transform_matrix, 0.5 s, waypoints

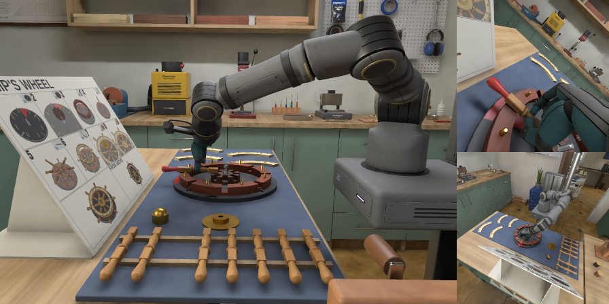R 535 2 41, 11 -6 -99, 2 -100 6, 0, tips 15 29 90, 15 47 92, 6 38 53. Base. Camera 450 808 268, 1 -98 -21, -100 -2 1
matrix: 0.994 0.017 0.105 0.535 0.023 -0.998 -0.055 0.002 0.104 0.057 -0.993 0.041; gripper: 0.000; thumb: 0.015 0.029 0.090; index: 0.015 0.047 0.092; middle: 0.006 0.038 0.053
base: 0.000 0.000 0.000

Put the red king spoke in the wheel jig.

matrix: 0.994 0.016 0.105 0.535 0.022 -0.998 -0.055 0.001 0.104 0.057 -0.993 0.038; gripper: 0.001; thumb: 0.016 0.035 0.088; index: 0.016 0.041 0.088
base: 0.000 0.000 0.001
